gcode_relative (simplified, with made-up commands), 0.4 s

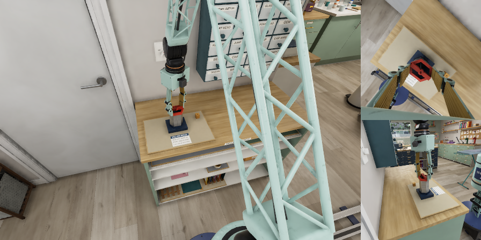R 744 39 162, 0 0 -100, 52 -85 0, 76. Camera 58 190 793, 67 -17 -72, -25 -97 0

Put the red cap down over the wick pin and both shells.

G91 G1 X0.0 Y0.0 Z-6.5 A0.0 B0.0 C0.0 S66.2
